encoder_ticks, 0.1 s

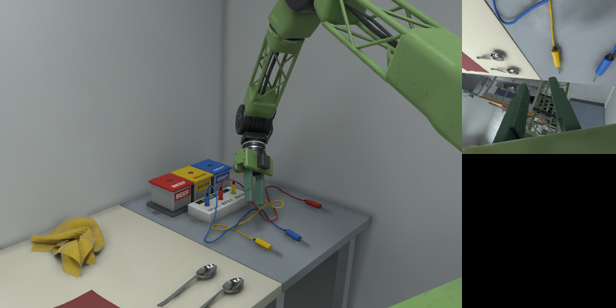R joints 6 64 86 16 69 -33, 829 -16 108, -57 31 -76, 13 -88 -46, 32. Torso joints 865. Base. Camera -143 628 662, 81 -48 -34, -50 -87 3
2113,2777,3024,2227,2838,1677,32,865,0,0,2048

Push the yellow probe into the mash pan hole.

2089,2788,3013,2145,2867,1763,36,865,0,0,2048
